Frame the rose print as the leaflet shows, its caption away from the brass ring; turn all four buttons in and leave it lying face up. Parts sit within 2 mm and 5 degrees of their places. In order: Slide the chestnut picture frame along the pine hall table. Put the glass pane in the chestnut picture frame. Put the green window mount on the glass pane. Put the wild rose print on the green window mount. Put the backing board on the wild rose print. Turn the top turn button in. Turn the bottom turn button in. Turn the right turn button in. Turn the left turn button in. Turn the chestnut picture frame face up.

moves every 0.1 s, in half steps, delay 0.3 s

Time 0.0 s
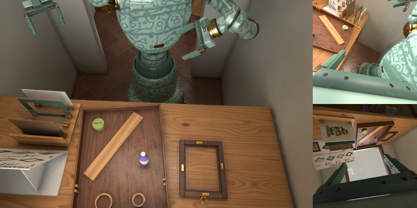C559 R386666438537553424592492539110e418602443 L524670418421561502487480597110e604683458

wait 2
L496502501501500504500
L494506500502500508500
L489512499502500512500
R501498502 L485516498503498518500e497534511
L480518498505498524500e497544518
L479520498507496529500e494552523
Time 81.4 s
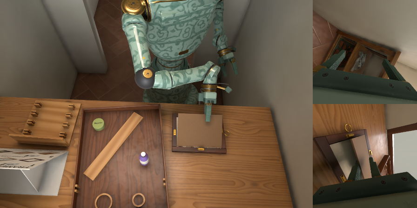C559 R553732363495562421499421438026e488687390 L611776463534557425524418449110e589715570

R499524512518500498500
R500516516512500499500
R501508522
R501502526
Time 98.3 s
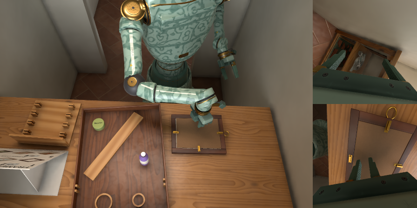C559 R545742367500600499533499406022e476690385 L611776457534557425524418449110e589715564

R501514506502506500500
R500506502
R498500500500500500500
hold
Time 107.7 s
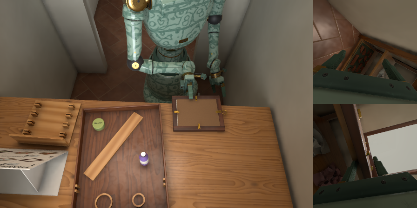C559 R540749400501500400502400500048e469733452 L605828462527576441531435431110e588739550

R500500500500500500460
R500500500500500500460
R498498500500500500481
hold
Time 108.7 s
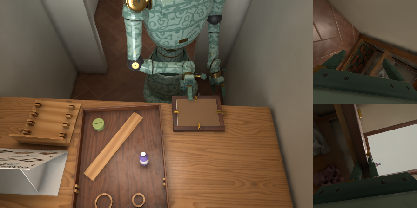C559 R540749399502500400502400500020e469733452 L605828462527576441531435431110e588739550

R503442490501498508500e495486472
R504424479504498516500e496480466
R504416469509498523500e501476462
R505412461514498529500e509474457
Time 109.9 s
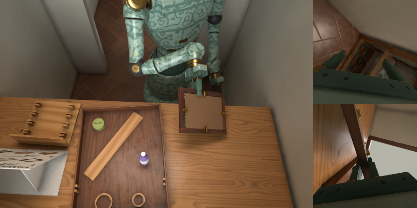C559 R542712383501533406551418472020e476721434 L605828462527576441531435431110e588739550

R509450479512474547500e526452467
R510462483510470549500e519458474
R510468485510468549500
R510472487510468547500
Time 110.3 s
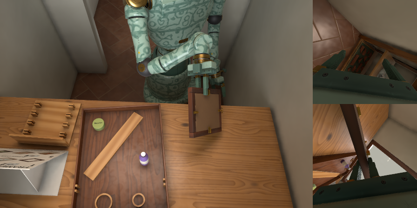C559 R545697375500549413580448471020e486711426 L605828462527576441531435431110e588739550

R511476491508468547500
R511484493504466548500
R510494497500466546500
R508504499496466547500
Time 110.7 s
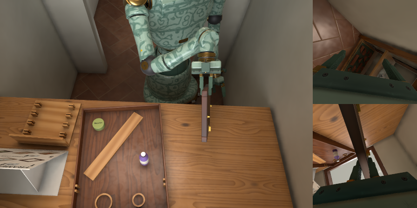C559 R547691371499559419598485488020e491703421 L605828462527576441531435431110e588739550

R510510501496464549500
R510512501496464549500
R510516503496464549500
R510524503494466549500
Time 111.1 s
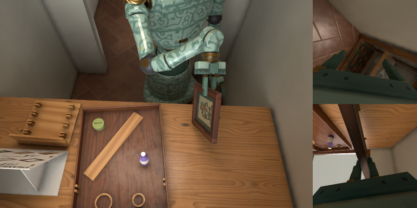C559 R549690370498560420597521513020e490696417 L605828462527576441531435431110e588739550

R510534501492466551500
R510546501492466553500
R510552501492468551500
R510558501494470549500
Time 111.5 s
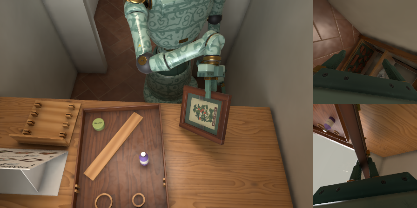C559 R551695370497558419576554536020e487691414 L605828462527576441531435431110e588739550

R508558503493472545500
R506558501493476541500
R506558501494480537500
R506554501496484531500
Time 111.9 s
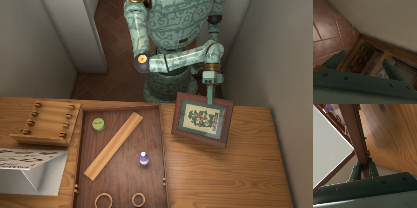C559 R554707369497554416539578548020e485689413 L605828462527576441531435431110e588739550

R504546503495488523500
R502532504496494515500
R500522504497498508500
R500510502
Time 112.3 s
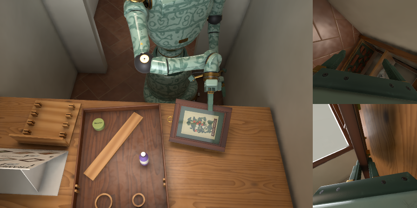C559 R555720369497551414509586550020e486689413 L605828462527576441531435431110e588739550

R500504502
hold
hold
hold
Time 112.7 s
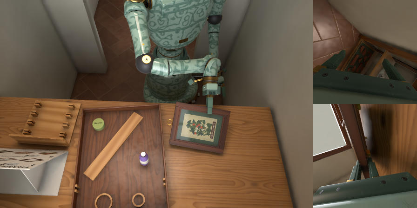C559 R556727369496550414502587550020e487691414 L605828462527576441531435431110e588739550

hold
R498494502496500502500
hold
R498494502497500504500
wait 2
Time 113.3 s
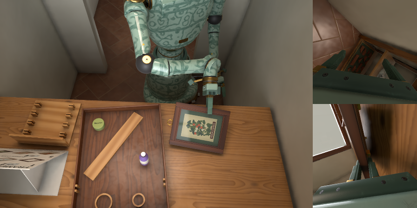C559 R555727369496550414502587550020e487691414 L605828462527576441531435431110e588739550

R500498500500500500532
hold
hold
hold
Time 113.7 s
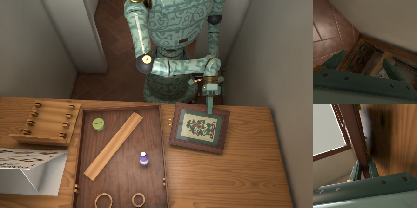C559 R555727369495550414501586550020e487691414 L605828462527576441531435431110e588739550

hold
R499506504504500500500
R499516506508500499500
R499526510514500500500
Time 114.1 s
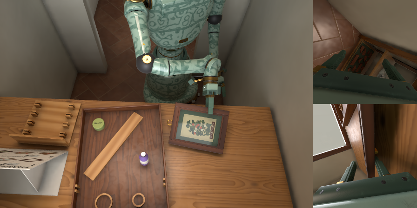C559 R556727369495550414501586550052e487691414 L605828462527576441531435431110e588739550

R499532512518500500500
R500536514522500499500
R499538512522500499500
R501538510520500500500
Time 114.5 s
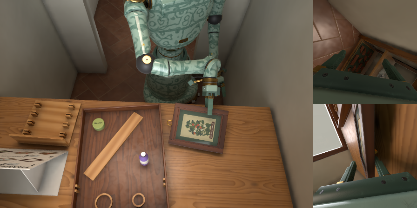C559 R555731371495557418501582557052e487692414 L605828462527576441531435431110e588739550

R501536510518500500500
R501530512516500500500
R500522514514500498500
R500510518
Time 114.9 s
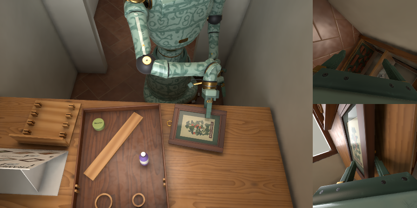C559 R556740373495569427502573569052e487693415 L605828462527576441531435431110e588739550

R501502522
R501498524
R499496524
R499486526
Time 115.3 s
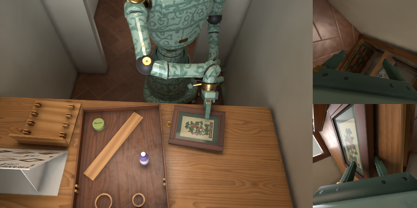C559 R556744376496574433503567574052e487695416 L605828462527576441531435431110e588739550

R499470526500500502508
R501446528
R501422528502500500534
R499404526
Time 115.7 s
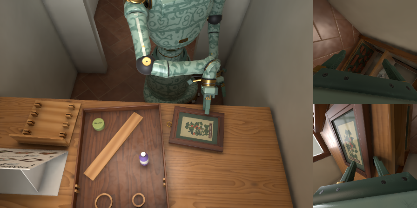C559 R556742381496574433503567574052e487695416 L605828462527576441531435431110e588739550

R499398522500500500520
R500414516
R499440512
R499468506500502502500
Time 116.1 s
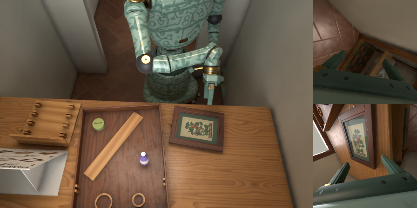C559 R556725387497574433502567574107e487691414 L605828462527576441531435431110e588739550

R500488502
hold
hold
hold
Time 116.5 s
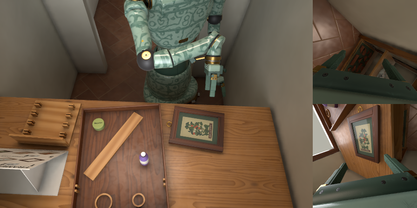C559 R556714389496574433502567574109e489683412 L605828462527576441531435431110e588739550

hold
hold
hold
hold
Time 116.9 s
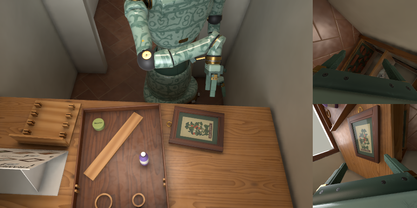C559 R556714389496574433502567574109e489683412 L605828462527576441531435431110e588739550

hold
R500500500
hold
hold
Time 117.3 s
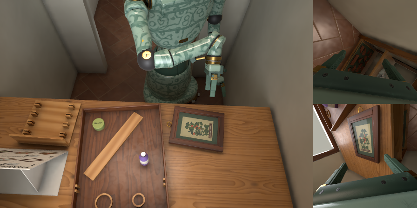C559 R556714389496574433502567574109e489683412 L605828462527576441531435431110e588739550

done
